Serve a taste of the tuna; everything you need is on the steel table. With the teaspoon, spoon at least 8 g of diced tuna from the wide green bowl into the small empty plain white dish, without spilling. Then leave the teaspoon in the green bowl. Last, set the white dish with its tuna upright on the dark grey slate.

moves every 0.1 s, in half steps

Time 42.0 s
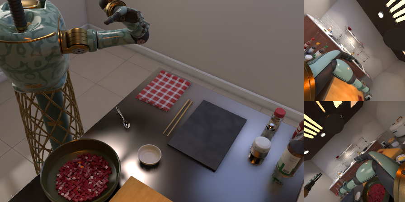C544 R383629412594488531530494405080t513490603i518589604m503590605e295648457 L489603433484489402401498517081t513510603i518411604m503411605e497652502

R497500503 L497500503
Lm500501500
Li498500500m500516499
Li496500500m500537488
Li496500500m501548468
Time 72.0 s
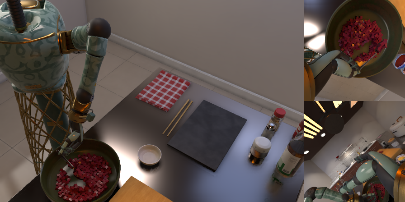C544 R383630412594488531530494405080t513490603i518589604m503590605e295649457 L437701399442527423475404485000t514465604i518456605m504457604e467621456

L502490501484500484500e453482487
L503494503491500492500e477494494
L505498504495500496500
hold
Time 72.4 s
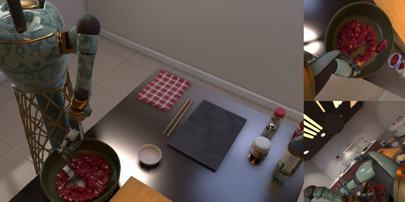C544 R383630412594488531531494405080t513490603i518589604m503590605e295649457 L438700399444526421469405491000t514465604i518456605m504457604e460618454

hold
hold
hold
hold
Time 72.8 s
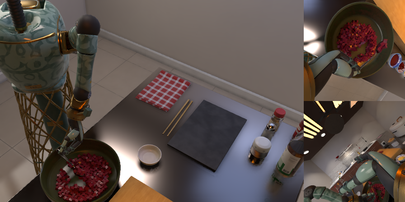C544 R383630412594488531530494405080t513490603i518589604m503590605e295649457 L438700399444526421469405491000t514465604i518456605m504457604e459617454

hold
L502500504
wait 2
L512496510499500504500e534508510
L527492517496500507500e561510527
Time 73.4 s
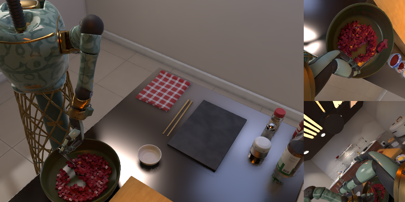C544 R383630412594488531530494405080t513490603i518589604m503590605e295649457 L439700400443524421471405491000t514465604i518456605m504457604e462618455

L545490527495500509500e575514542
L558490533496500507500e580518557
L566494537496502505500t503476488m500505498
L569498539
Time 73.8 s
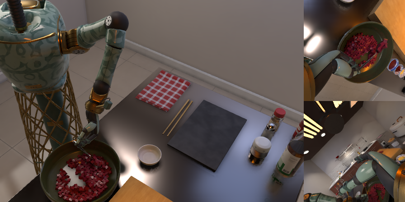C544 R383630412594488531531494405080t513490603i518589604m503590605e295649457 L452698407442519421476403494000t513465604i518456605m503457605e480621468

L570500541500502500500
L566502539500502500500
L550502531500502500500
L533502520500502500500
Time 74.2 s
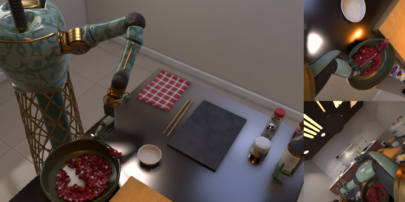C544 R384629412594488531531494405080t513490603i518589604m503590605e295649457 L464698414440519422476403495000t513465604i518456605m503457605e493633489

L526500516e508518528
L523500516500502500500e498494512
L523500516e491478498
L529502519e486472491
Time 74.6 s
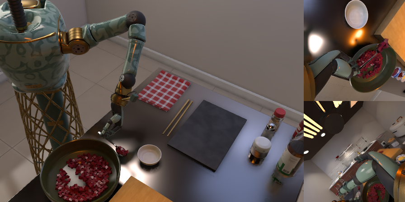C544 R383629412594488531530494405080t513490603i518589604m503590605e295648456 L470699417439519423477403495000t513465604i518456605m503457605e493633493

L536504522501502498500e488474490
L540504523e491482492
L544506526501502498500e495492496
L547510528503504500500e500500497
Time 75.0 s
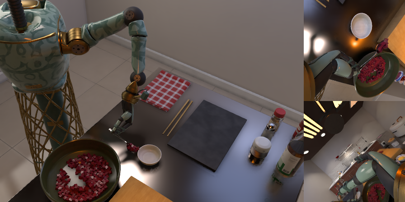C544 R383629412594488531530494405080t513490603i518589604m503590605e295649457 L479700423438520424476403494000t513465604i518456605m503457605e491629492

L547516528504504498500e502502491
L545518527507504498500e502504486
L544520526507504498500e503506481
L540520523507504498500e502508478
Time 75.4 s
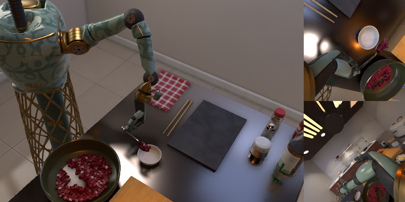C544 R384629412594488531530494405080t513490603i518589604m503590605e295648456 L490705428435524427475404490000t513465604i518456605m503457605e492630490

L538518524507504498500e502510478
L535514521506504499500e504514483
L526510516504502498500
L514508512
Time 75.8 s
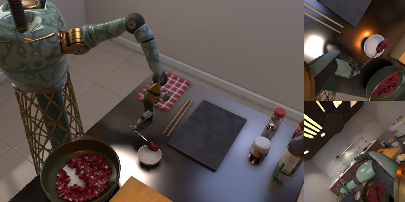C544 R384629412594488531530494405080t513490603i518589604m503590605e295649457 L497708432434527430474404487000t513465604i518456605m503457605e493632487

L505504507
hold
hold
hold
L497498503500502500500
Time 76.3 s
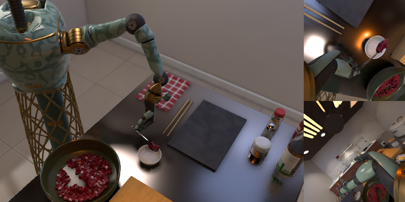C544 R384629412594488531530494405080t513490603i518589604m503590605e295649457 L497708432434527430474404487000t513465604i518456605m503457605e493633487

hold
Le505508509
Le508514522
Le508516525
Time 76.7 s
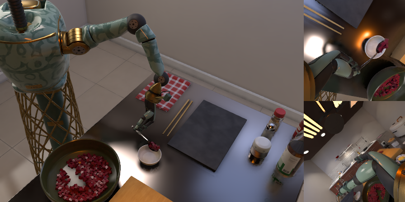C544 R384630412594488531531494405080t513490603i518589604m503590605e295649457 L497708432434527430474404487000t513465604i518456605m503457605e494634490

L497498503504502495500e504508514
L499496502512504489500e496490492
L502492504522508480500t503477489m501506497
L502490504534512469500
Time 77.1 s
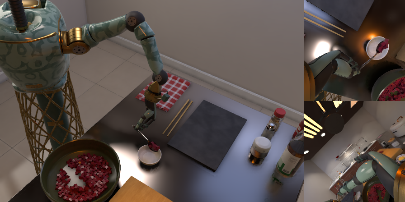C544 R384629412594488531530494405080t513490603i518589604m503590605e295649456 L498708433435543438463410477000t513465604i518456605m503457605e492631489

L500488503542516459500
L502486501546518458500
L500484500547520456500
L498484499547520456500
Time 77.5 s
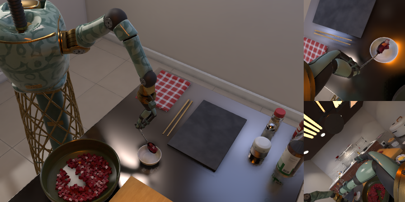C544 R383630412594488531530494405080t513490603i518589604m503590605e295649457 L499706434448580469433440457000t513465604i518456605m504457605e478619469

L500486497546520455500
L501486496543522452500
L499486494540524452500
L499486494540524452500
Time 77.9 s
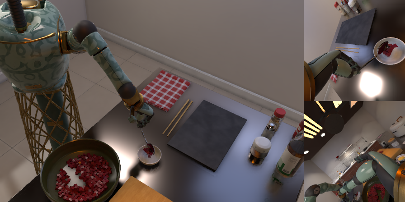C544 R383630412594488531530494405080t513490603i518589604m503590605e295649457 L500704433474597500413477456000t513465604i518456605m504456605e457620451

L499488494540526452500
L501490493540526452500
L499490494538526451500e427560465
L498490493537526453500e444556477
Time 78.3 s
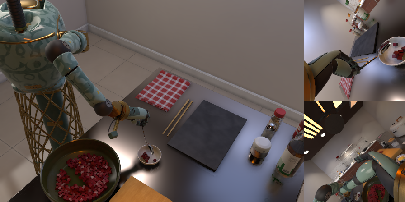C544 R383630412594488531530494405080t513490603i518589604m503590605e295649457 L501701432518592534406527477000t512465604i518457605m504456605e438631441

L499492494535522459500m500507496e462550484
L501496496527518465500e472548487
L500498497518512476500
L500500500509506489500
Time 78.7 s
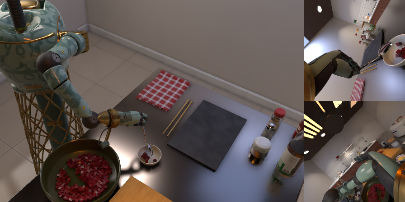C544 R383630412594488531530494405080t513490603i518589604m503590605e295649457 L501700431543578546414550495000t512465604i518457605m503456605e430640438

L503498505494494510500
L508494512476480532500
L510490516462470549500
L508490515454464561500
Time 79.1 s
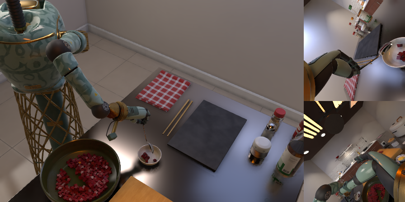C544 R383630412594488531530494405080t513490603i518589604m503590605e295649457 L502699432513593533407523473000t512465604i518457605m503456605e439631441

L498492512449462564500
L484494507447460563500
L473496504447460563500e599458578
L469496500447460563500e597474584
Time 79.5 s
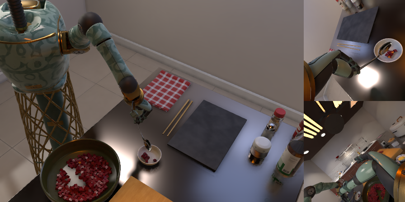C544 R383630412594488531530494405080t513490603i518589604m503590605e295649457 L496698432462592491423463449000t512465604i518457605m503456605e461616456

L464496499449460561500e589490587
L463498498450460560500e582504589
L469498497456466552500
L477498496467474540500t505476488i498517491
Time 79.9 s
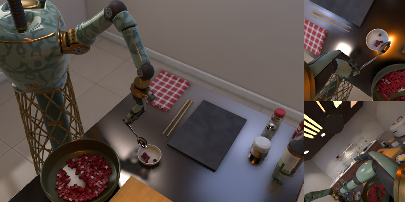C544 R383629412594488531531494405080t513490603i518589604m503590605e295649457 L489696430439563452458423452000t512465604i518457605m503456605e478616475

L486498498479484525500
L492500501
hold
hold
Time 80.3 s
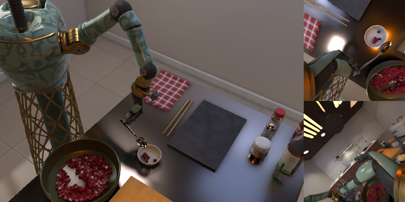C544 R384629412594488531530494405080t513490603i518589604m503590605e295649456 L487696429436552443470415457000t512465604i518457605m503456605e482618480

hold
hold
L483482502503498505500
L461464496507494514500
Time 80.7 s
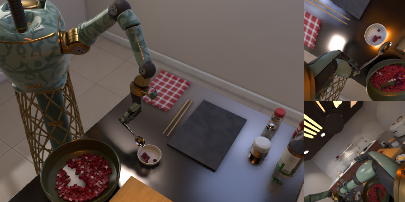C544 R384629412594488531530494405080t513490603i518589604m503590605e295649457 L486694428436551443471415456000t512465604i518457605m503456605e481617480

L435462490513492522500
L413466485518490528500
L406470482520488532500
L406472481520488535500
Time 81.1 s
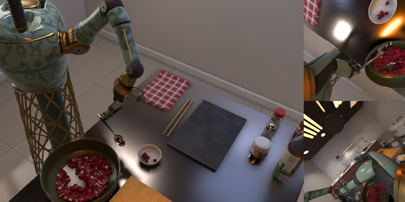C544 R383629412594488531530494405080t513490603i518589604m503590605e295649457 L466686424430544444495419442000t512465604i518457605m503456605e475613476

L409474481522488536500e492504475
L413476479522488536500
L416478479522488536500
L417480478522488536500
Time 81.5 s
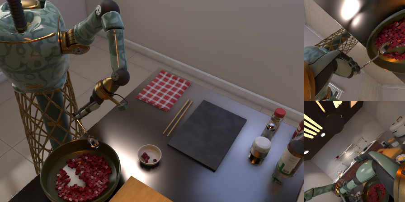C544 R383629412594488531530494405080t513490603i518589604m503590605e295649457 L447680419425535444521432430000t512465604i518457605m503456605e473613471

L421482476520488538500
L425486477520486535500
L439490480517488530500
L453492484512492523500
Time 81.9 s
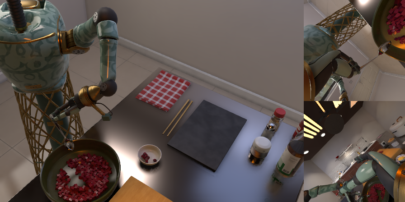C544 R383630412594488531530494405080t513490603i518589604m503590605e295649457 L432677414423525441541449424000t512465604i518457605m503456605e471616464

L471494491508496515500
L486498498504496508500
L496500502
hold
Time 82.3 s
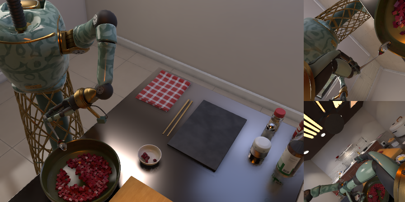C544 R383630412594488531530494405080t513490603i518589604m503590605e295649457 L429677413423523440545454424000t512465604i518457605m503456605e471618463

hold
hold
L511514509502506501500
L521528515505512504500
L529538519505514504500
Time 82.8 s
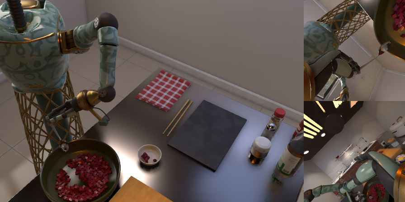C544 R383630412594488531530494405080t513490603i518589604m503590605e295649457 L431679414420522444543455421000t512465604i518457605m503456605e473620461

L530542520503514505500
L526540519503512505500t506476488m501508495
L520538517505510504500
L511534512503508503500
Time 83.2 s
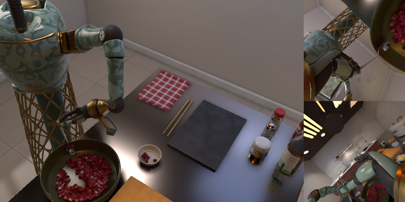C544 R383630412594488531530494405080t513490603i518589604m503590605e295649457 L436688418414521453537460416000t513465604i518457605m505456605e476628457

L503530505
L499528504
L499526504498500496500
L499520504491500492500
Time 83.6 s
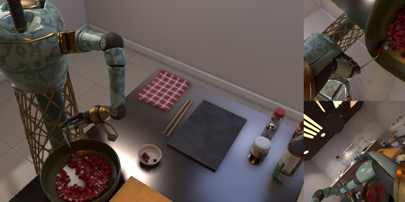C544 R383630412594488531530494405080t513490603i518589604m503590605e295649457 L436695418414521454535459416000t513465604i518457605m505456605e476632454

L499516504485500487500
L499514504483500486500m499509495
L502512501483502486500
L505512497487504487500
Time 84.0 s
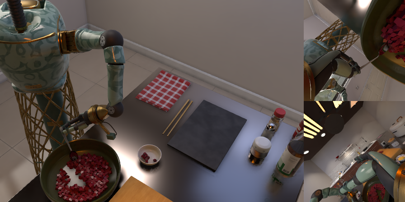C544 R383629412594488531530494405080t513490603i518589604m503590605e295649457 L436698418415524452530446421000t513465604i518457605m504456605e476630455

L508510494492508488500m500508496
L511508491495510488500
L510506488495510488500
L511506491493508489500m502507497
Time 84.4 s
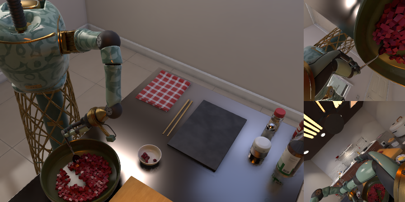C544 R383630412594488531530494405080t513490603i518589604m503590605e295649457 L438700416415529456519440422000t513465604i518457605m502456605e474630453

L511504491495506491500
L512504489495504493500
L513504487497504495500m500509495
L513504487495502496500
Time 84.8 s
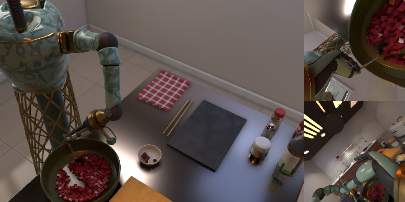C544 R383629412594488531530494405080t513490603i518589604m503590605e295649457 L441701413415532459512436424000t513465604i518457605m504456605e472631452

L513506487495500496500
L513504487494498495500m501507496
L512504489494498495500
L511504491491500495500
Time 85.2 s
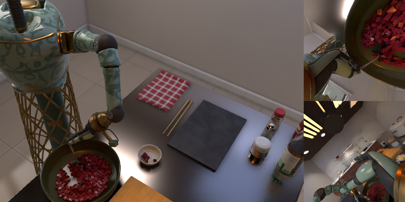C544 R383630412594488531530494405080t513490603i518589604m503590605e295649457 L443702410416534457511433426000t513465604i518457605m503456605e472632451

L509506492488500493500
L509506492488500490500
L508506494486500488500
L507506495483500489500
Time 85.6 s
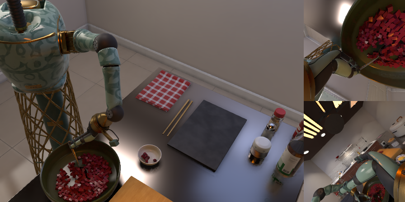C544 R383630412594488531530494405080t513490603i518589604m503590605e295649457 L445703407418535455505426433000t513465604i518457605m503456605e472631451

L507506498482498487500
L504504501479500485500
L502502501476500482500
L502500501477500481500
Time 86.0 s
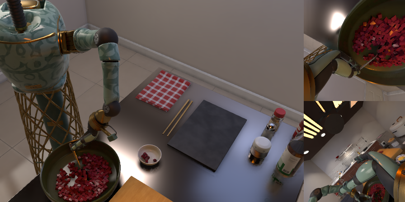C544 R383630412594488531531494405080t513490603i518589604m503590605e295649457 L446704406422536450498417444000t514465604i518456605m503457604e472627454

L500500503475500479500
L500500503473500480500
L500496503473500480500m501504498
L501490506471500478500
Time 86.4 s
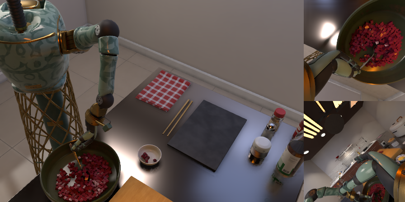C544 R383630412594488531531494405080t513490603i518589604m503590605e295649457 L446704406428537441483409463000t515465604i518456605m503459603e473623459

L499486507471500478500
L499486504473500480500t502476488i498519490
L500486503476500482500
L500490503482500487500
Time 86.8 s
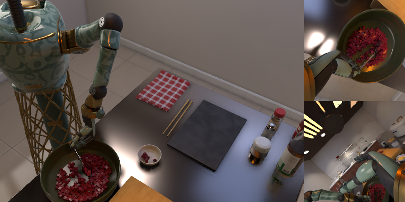C544 R383629412594488531531494405080t513490603i518589604m503590605e295649457 L446701406433536435470407480000t515465604i518456605m504458604e476620464

L500494503490500494500
hold
L500500503498500499500
L500500503
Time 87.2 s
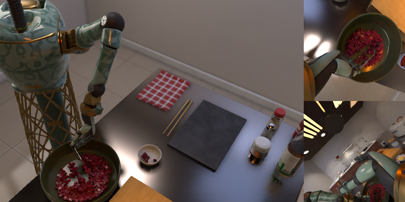C544 R383630412594488531530494405080t513490603i518589604m503590605e295649457 L446700406435534432466407486000t514465604i517456605m504458604e477621465

hold
hold
hold
hold
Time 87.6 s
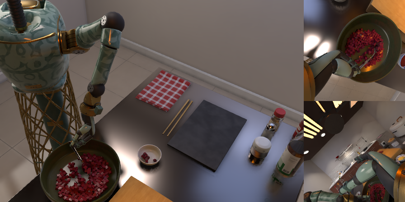C544 R383630412594488531530494405080t513490603i518589604m503590605e295649457 L446700406435534432466407486000t514465604i517456605m504458604e477620465

L508498506490498502500
L515494513482498503500
L532492521476496504500t501476488
L545492527473494504500
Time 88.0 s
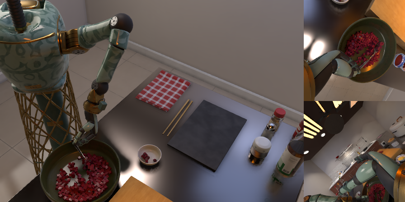C544 R383630412594488531531494405080t513490603i518589604m503590605e295649457 L449699408435525428467406496000t514465604i517456605m504458604e485626473

L557496532481494505500
L561500536490496502500
L554500532
L542500525500496500500
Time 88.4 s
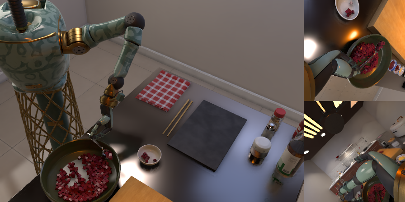C544 R384629412594488531531494405080t513490603i518589604m503590605e295649457 L462698415437516424470405505000t513465604i517456605m504457604e493632488

L537502521
L532504521502498501500e497492513
L527502520e490478497
L530498517498498499500e488476493
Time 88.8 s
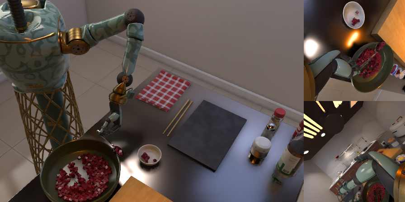C544 R383629412594488531530494405080t513490603i518589604m503590605e295648456 L469699419438516423471404503000t513465604i517456605m504457604e492630492

L527498515497498497500e491484495
L524500515498498499500
L528502516500498500500
L539508522503496500500e492486485
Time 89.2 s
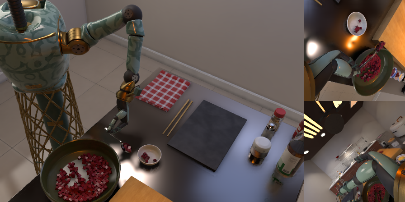C544 R383629412594488531530494405080t513490603i518589604m503590605e295649456 L475699422440516422470405504000t513465604i517456605m504457604e490627492

L547514528506496499500e491486474
L548518527506496499500e493492471
L543520523507496498500e497500469
L539522522507496498500e497504469
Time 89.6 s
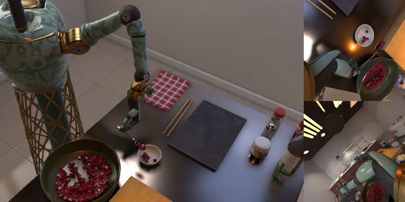C544 R383629412594488531530494405080t513490603i518589604m503590605e295648456 L486703427442520421470405499000t513465604i517456605m504457604e489625486

L536522522507498498500e500508472
L533520520507498498500m499504499
L527516517506498499500
L518510513503498500500
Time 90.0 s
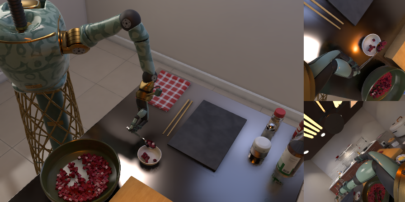C544 R384629412594488531530494405080t513490603i518589604m503590605e295648457 L493707431443524421469405493000t513465604i517456605m503456605e489627482

L509506508501498498500
L502502504501498498500
hold
hold
